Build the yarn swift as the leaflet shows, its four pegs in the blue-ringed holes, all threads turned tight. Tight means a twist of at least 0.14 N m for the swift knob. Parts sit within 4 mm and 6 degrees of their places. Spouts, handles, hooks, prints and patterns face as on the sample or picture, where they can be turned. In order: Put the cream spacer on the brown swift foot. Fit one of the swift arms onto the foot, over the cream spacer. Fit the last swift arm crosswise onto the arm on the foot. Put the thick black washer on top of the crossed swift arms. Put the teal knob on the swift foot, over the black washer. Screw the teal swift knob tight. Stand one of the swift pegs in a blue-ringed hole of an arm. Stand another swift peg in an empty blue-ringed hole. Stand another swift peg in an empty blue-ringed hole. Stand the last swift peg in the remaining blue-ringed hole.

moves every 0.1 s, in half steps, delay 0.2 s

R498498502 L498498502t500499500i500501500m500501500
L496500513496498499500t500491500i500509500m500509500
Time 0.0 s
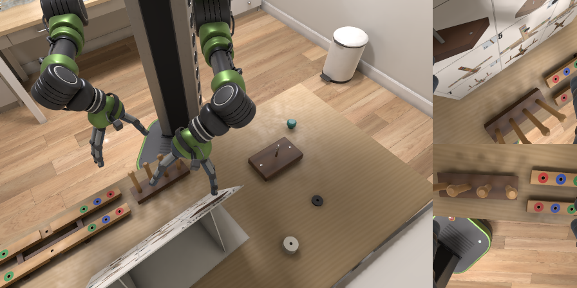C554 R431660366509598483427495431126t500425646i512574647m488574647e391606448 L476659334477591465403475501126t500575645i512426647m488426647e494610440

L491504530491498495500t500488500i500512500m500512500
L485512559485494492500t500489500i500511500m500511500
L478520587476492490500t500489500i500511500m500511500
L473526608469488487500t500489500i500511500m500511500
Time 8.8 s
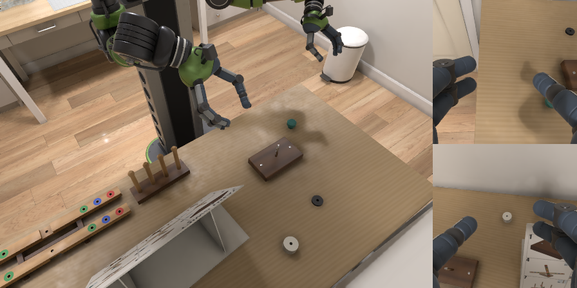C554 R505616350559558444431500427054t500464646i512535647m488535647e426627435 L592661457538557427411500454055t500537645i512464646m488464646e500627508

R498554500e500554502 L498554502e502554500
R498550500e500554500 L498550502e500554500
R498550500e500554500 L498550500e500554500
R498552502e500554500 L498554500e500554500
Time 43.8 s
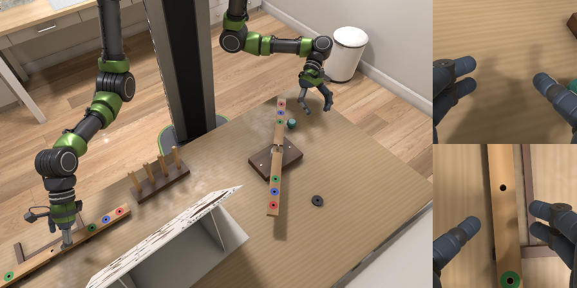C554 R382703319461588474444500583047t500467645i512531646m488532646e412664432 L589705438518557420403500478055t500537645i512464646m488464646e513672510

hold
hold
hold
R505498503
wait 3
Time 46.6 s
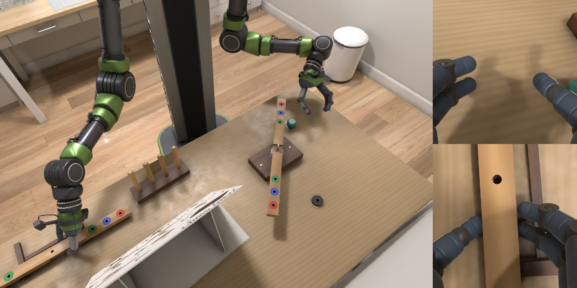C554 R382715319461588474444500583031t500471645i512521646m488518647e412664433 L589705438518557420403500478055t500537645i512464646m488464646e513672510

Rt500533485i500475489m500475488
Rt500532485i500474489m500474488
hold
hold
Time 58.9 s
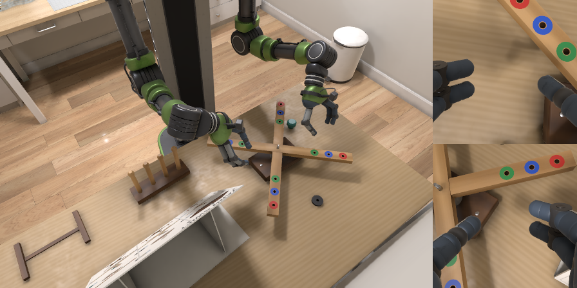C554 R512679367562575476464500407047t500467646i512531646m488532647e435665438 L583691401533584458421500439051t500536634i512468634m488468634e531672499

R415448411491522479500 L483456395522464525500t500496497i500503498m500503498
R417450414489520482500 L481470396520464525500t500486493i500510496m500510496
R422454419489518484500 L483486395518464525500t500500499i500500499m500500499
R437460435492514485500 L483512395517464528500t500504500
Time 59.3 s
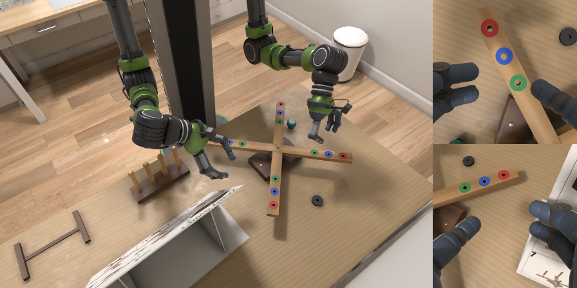C554 R497670352567565465453500412047t500467646i512531646m488532647e430664433 L580683384528593477436500424042t500530630i512471631m488471631e540667477

R454472453494512489500 L483538397515464528500
R474484476 L484566403513466528500
L488588411510468525500
L489604423508472523500
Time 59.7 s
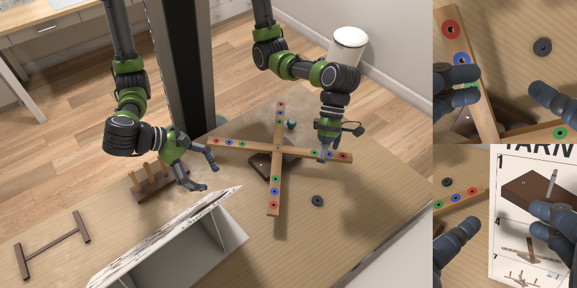C554 R487664341569558456446501416047t500467646i512531646m488532647e427663430 L577686366516598492453501412043t500530629i512471631m488471631e544658460

L492608437505476519500
R500498502 L493592455503482516500
L495568468502488510500
L497540484
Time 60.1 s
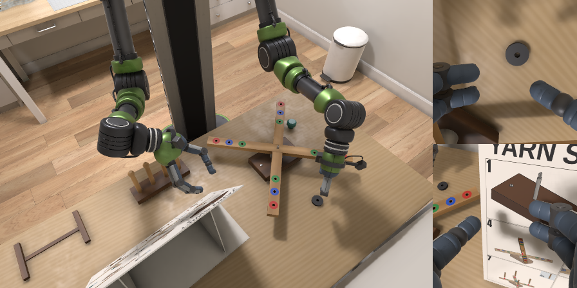C554 R486663340569558455445500416047t500467646i512531646m488532647e426663430 L574703353503600500468501405044t500531629i512470631m488470631e547650450

hold
hold
hold
hold
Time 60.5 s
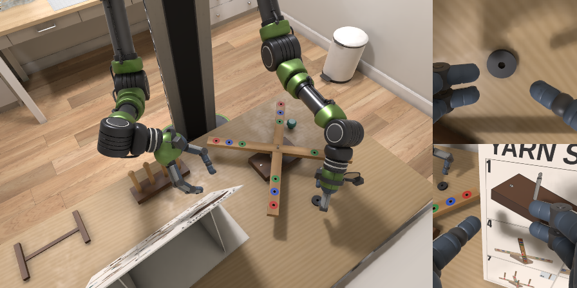C554 R486663340569558455445500416047t500467646i512531646m488532647e426663430 L574710349500600501472501404044t500531629i512470631m488470631e548648447

hold
hold
R500498502 L500498502
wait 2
L501512504
L501526506
L501538508
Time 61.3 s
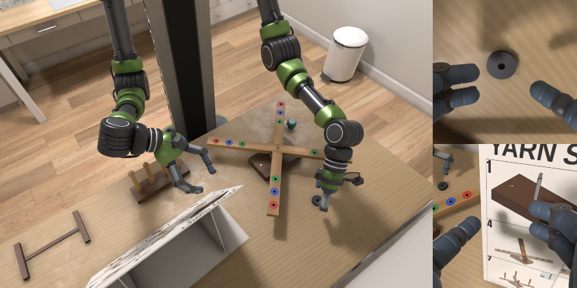C554 R486663340569558455445500416047t500467646i512531646m488532647e427663430 L574710350500600500472500404044t500531629i512470631m488470631e548648447

L501540506
L501538504
L499532504
L499520504
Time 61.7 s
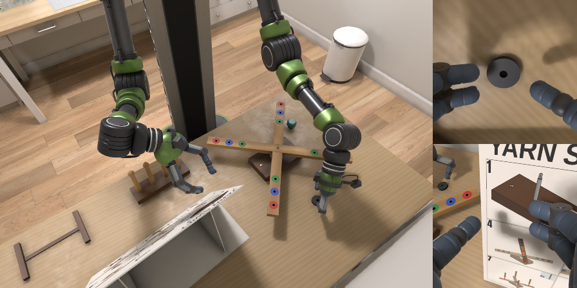C554 R487663340569558455445500416047t500467646i512531646m488532647e427663430 L574716350500600500472500404044t500531629i512470631m488470631e548647447

hold
hold
L500498502t500496500i500504500m500504500
Lt500495500i500505500m500505500
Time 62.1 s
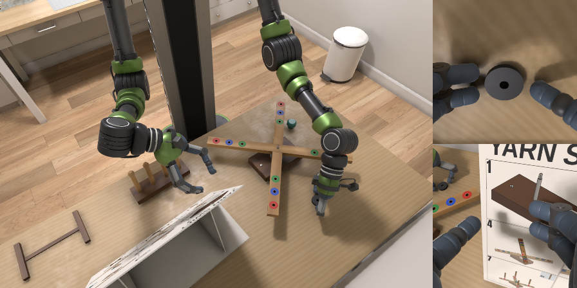C554 R486663340569558455445500416047t500467646i512531646m488532647e427663430 L574720350500600500472500404044t500531629i512470631m488470631e548647447

Lt500495500i500505500m500505500
Lt500495500i500505500m500505500
L498498502t500495500i500505500m500505500
Lt500495500i500505500m500505500
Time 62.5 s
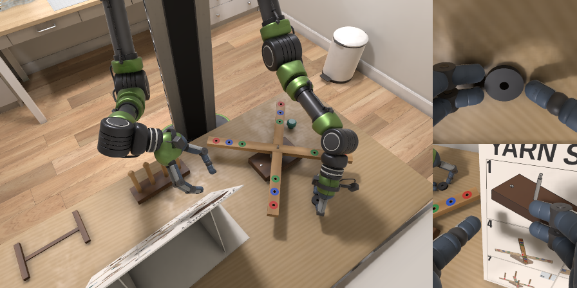C554 R486663340569558455445500416047t500467646i512531646m488532647e427663430 L574720350500600500472500404032t500525629i512476631m488476631e548647447

Lt500495500i500505500m500505500
Lt500501500i500505500m500501500
Lt500499500i500501500
Lt500498499i500501499m500501499
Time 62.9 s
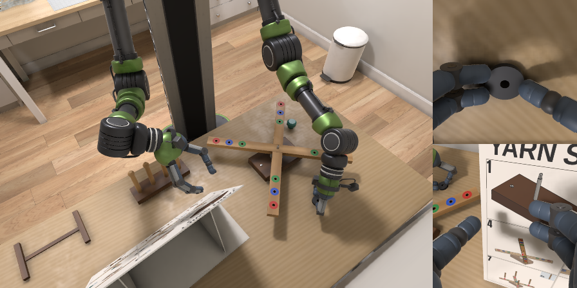C554 R486663340569557455445500416047t500467646i512531646m488532647e427663430 L574720350500600500472500404023t500521629i512481631m488480631e548647447

Lt500497499i500501499m500502499
hold
hold
L499484504i500502498
L495468509t500497499i500503498m500502499
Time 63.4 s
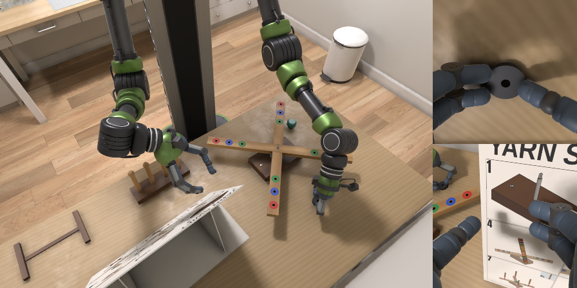C554 R486663340569558455445500416047t500467646i512531646m488532647e427663430 L574720350500600500472500404023t500520629i512480631m488480630e548647447

L480450526m500503499
L461440549i500503499
L441436574
L432432590t500496498
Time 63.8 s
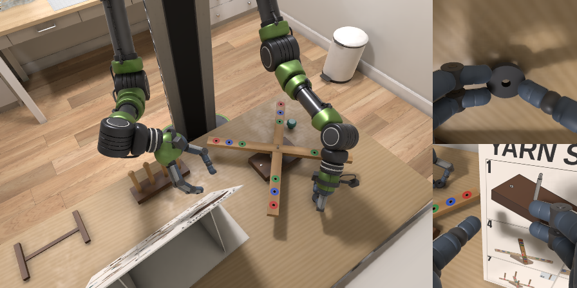C554 R487663340569558455445500416047t500467646i512531646m488532647e427663430 L572713353500600500471500404023t500520629i512481630m488481630e546652452

L427432597t500495498i500504499
L425432597m500503499
L425434597
L425434597t500494497m500504498
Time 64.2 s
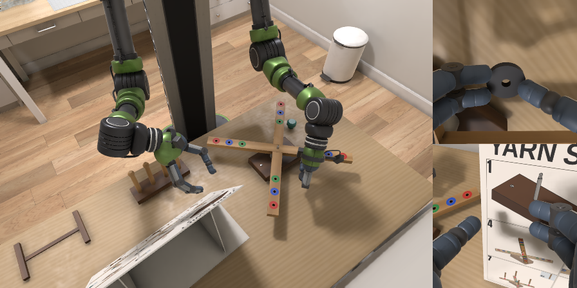C554 R486663340569557455445500416047t500467646i512531646m488532647e427663430 L560702369501600499472500404022t500520629i512480631m488481630e538663467

L428436595
L433440588
L445452572
L460464553
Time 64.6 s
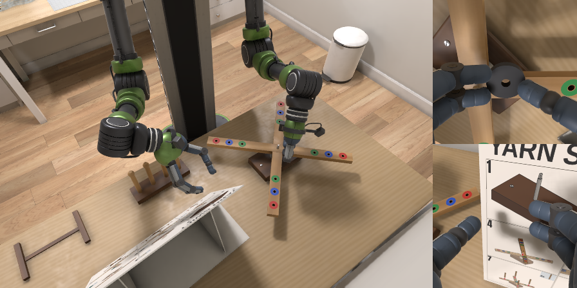C554 R486663340569557455445500416047t500467646i512531646m488532647e427663430 L548691384501600499472500404022t500520629i512480631m488481630e532668479

L477480530
L488490514
hold
hold
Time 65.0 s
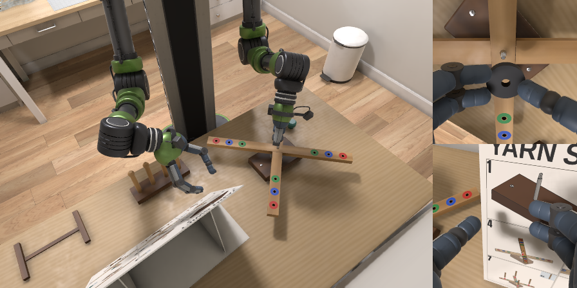C554 R486663340569557455445500416047t500467646i512531646m488532647e427663430 L543687391501600500472500404022t500520629i512480631m488481630e530670484

hold
L507514503499500504500
L512528502497500507500
L514540502495500507500
L514542502495500505500
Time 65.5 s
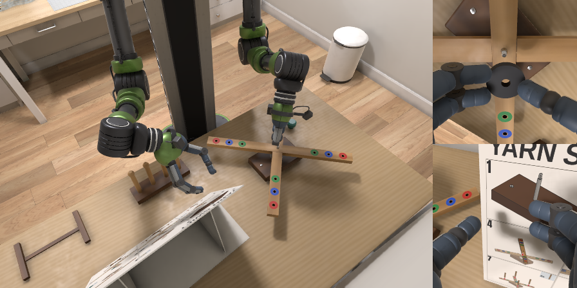C554 R486663340569557455445500416047t500467646i512531646m488532647e427663430 L543688391499600500472500404022t500520629i512480631m488481630e530670485

L511538502
L505532503
L500528502
L500526502
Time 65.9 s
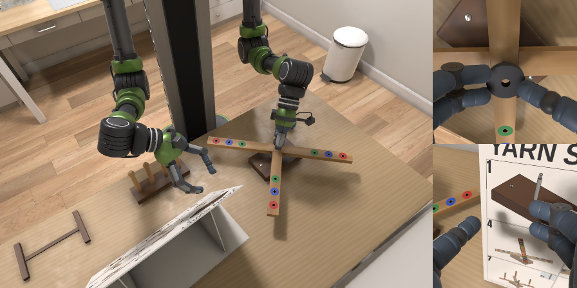C554 R487663340569558455445500416047t500467646i512531646m488532647e427663430 L546695391496600498472497404022t500520629i512480631m488481630e530671488

L500524502
L500520502t500496498i500503499m500503499
L500512502t500499500i500501500m500501500
Lt500501500i500499500m500499500
